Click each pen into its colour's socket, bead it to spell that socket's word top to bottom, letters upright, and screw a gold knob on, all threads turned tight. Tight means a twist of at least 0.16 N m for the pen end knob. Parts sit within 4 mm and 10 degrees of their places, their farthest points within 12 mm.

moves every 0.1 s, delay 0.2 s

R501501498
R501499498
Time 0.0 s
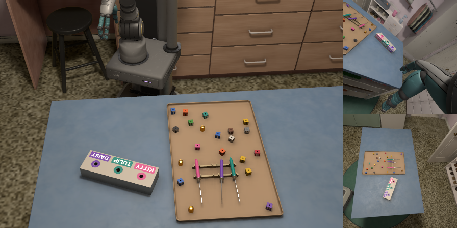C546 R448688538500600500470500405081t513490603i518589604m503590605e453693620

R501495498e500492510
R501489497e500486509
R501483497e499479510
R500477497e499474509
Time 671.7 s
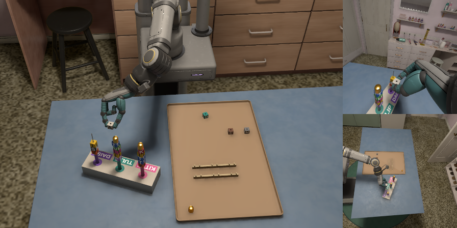C546 R456700438488582445402500521004t513528604i513551606m506538553e496646536

R486507497
hold
hold
hold
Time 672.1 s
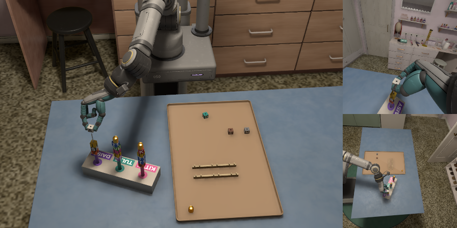C546 R444700435489582444402500519004t513528604i513551606m506538553e491648534

hold
hold
hold
R501502500
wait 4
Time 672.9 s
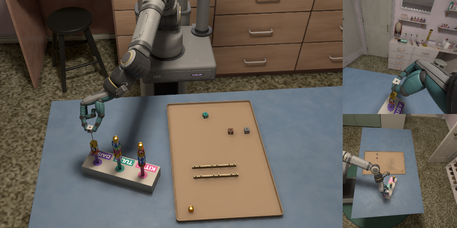C546 R444700435489582444402500519004t513528604i513551606m506538553e491648534

R499502500500499500500
R499503500500498500500e503499501
R499504500500497500500
R500504500500496500500
R500504499500496500500
R499505499500496500500
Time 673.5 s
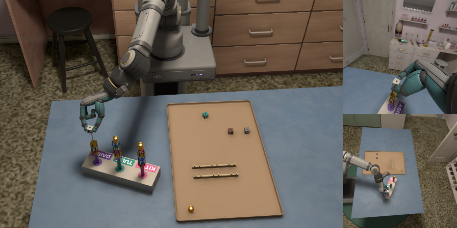C546 R444701435490582443402500518004t513528604i513551606m506538553e492648534

R499508499
R499511500
R500516500500499500500
R500521500
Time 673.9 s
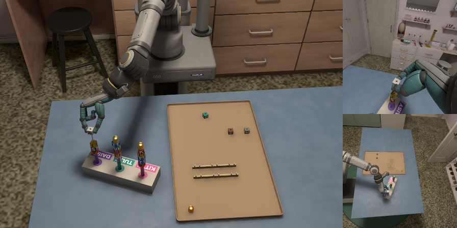C546 R444702435492582443401500514004t513528604i513551606m506538553e492648534

R500524500
R500525500
R500519500
hold
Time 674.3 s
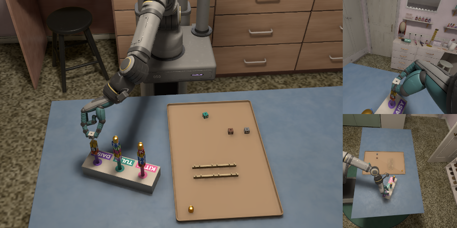C546 R444708435493582443401500513004t513528604i513551606m506538553e492649533

hold
hold
Rt502513496i503485494
hold
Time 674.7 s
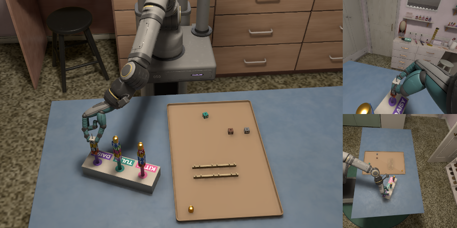C546 R444712435493582443401500513004t513528604i513551606m506538553e492650532

Rt500507498i501492498
Rt499500500i499500500
Rt499499500i499501500
R499502500t500499500i500502500
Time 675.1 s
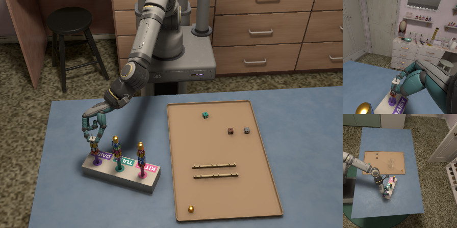C546 R444712435493582443401500513004t514527604i514550606m506538553e492650532

Rt500498500i500502500
Rt500498500i500503500
Rt500495500i500505500m500499504
Rt500497500m500499503
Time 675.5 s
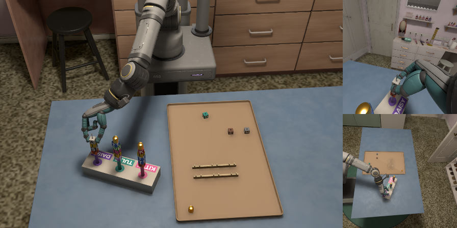C546 R444712435493582443401500513008t513525605i513553606m506538553e492650532

Rm500499506
Rm499500505
Rm499500505
Rm500500503
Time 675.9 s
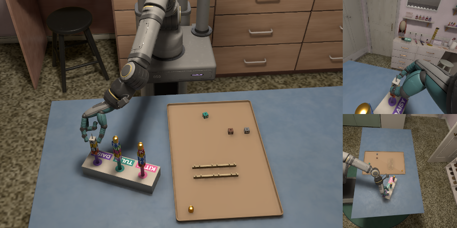C546 R444712435493582443401500513013t513522605i513558606m506536557e492650532

hold
Rm500500501
R502500505
R505497513501499500500
R513495524501498500500
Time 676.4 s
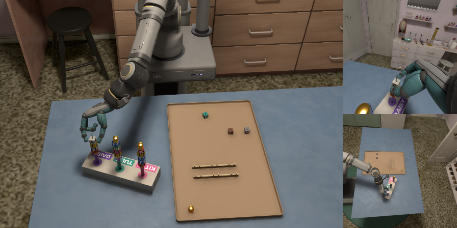C546 R444712435493582443401500513013t513521605i513558606m505536562e492650532

R524496534502496500500
R536501539502494500500
R547507540503492500500
R554513539504490500500
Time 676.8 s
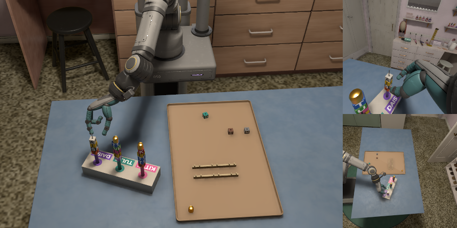C546 R449710442494582444401500510013t513521605i513558606m505536562e494645537

R558516538504489500500
R559517538504489500500
R559517538504489501500
R559517537504489501500
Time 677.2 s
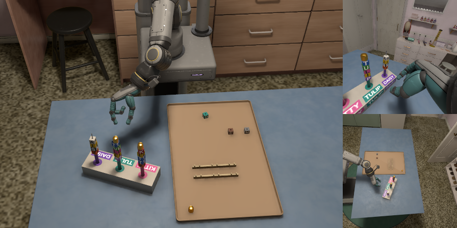C546 R466714455499584446400499500013t513521605i513558606m505536562e497639549

R559518537504489500500
R559518536504489500500
R559518537504490500500
R559518536504490500500
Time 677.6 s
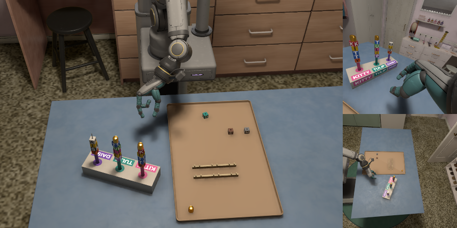C546 R484719467505586449401498488013t513521605i513558606m505536562e498636558

R559518536504490500500
R559518536504489500500
R559517537504489500500
R557519536504489500500
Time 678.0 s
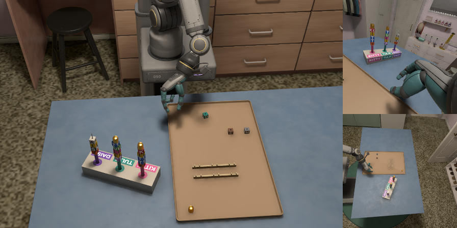C546 R503724479510588454403499477013t513521605i513558606m505536562e499635563

R553521533504490500500
R544523527504492500500
R531525519503494500500
R519521511
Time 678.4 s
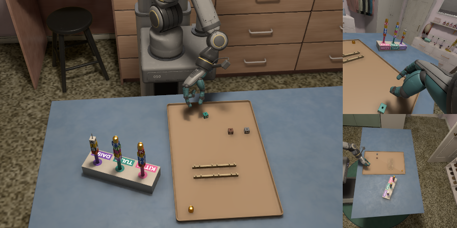C546 R523730492515590459406499465013t513521605i513558606m505536562e503635564

R508514505
R503508502
hold
hold
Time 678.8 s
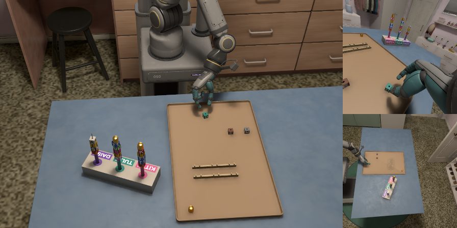C546 R528735495516591461408500462013t513521605i513558606m505536562e506636561

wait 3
R499501499
hold
hold
R500506496
R501512493
R502518491
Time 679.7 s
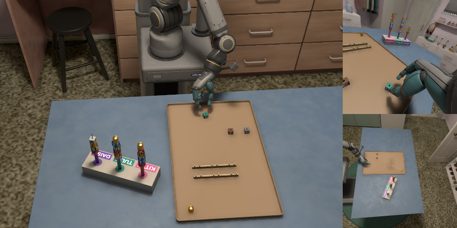C546 R528735495516591461408500462013t513521605i513558606m505536562e507636561

R503521490
R502521493
R501519495
R500513498
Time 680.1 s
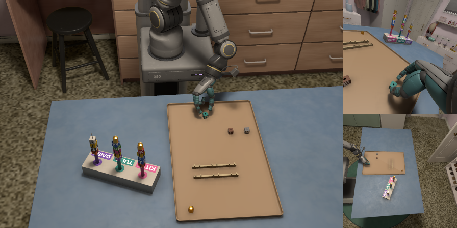C546 R529740493516591461408500462013t513521605i513558606m505536562e509638557

R499508499
hold
hold
hold
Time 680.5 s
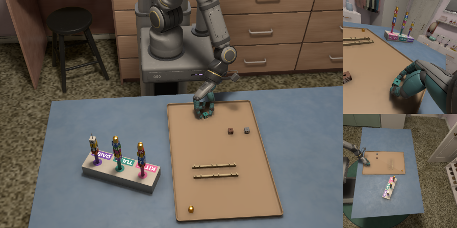C546 R529744492516591461408500462013t513521605i513558606m505536562e512640553

Rt500503500i500495500
Rt500506500i500493500
Ri500492500
Rt500505500i501492500
Rt500501499i501494499
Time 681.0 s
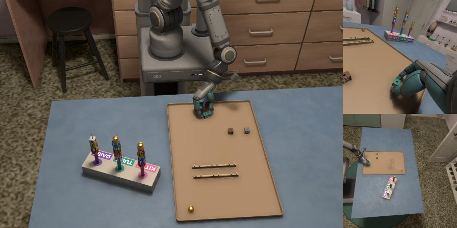C546 R529744492516591461408500462007t513525605i513553606m505536562e512640553

Rt500506498i501492497
Rt501511496i502489495m500500498
Rt501510497i501493497m500500497
Rt500508498i500495498
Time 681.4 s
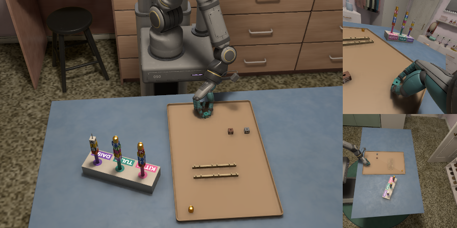C546 R529744492516591461408500462005t513525605i513549606m505536562e512640553

Ri500494498m500500497
R499500499t501506498i501493498
R498491498500501500500m500500497
R494480496500502500500
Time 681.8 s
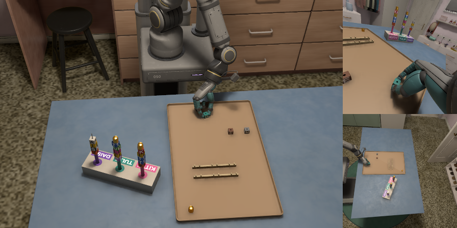C546 R529744492516591461408500462005t513526604i513550606m505537558e512640553

R484468489500504500500
R471461482500506500500
R458461473500508500500
R449465467500510500500
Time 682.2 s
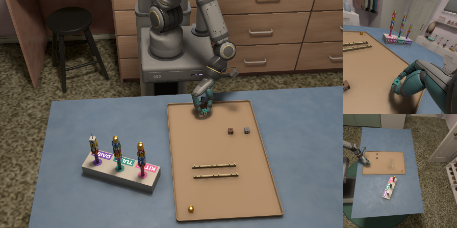C546 R527737490515591460407500464005t513526604i513550606m505537556e509638556

R443470462500511500500t500507499m500501499
R440473461500512500500
R439473460500512500500
R438473460500512500500
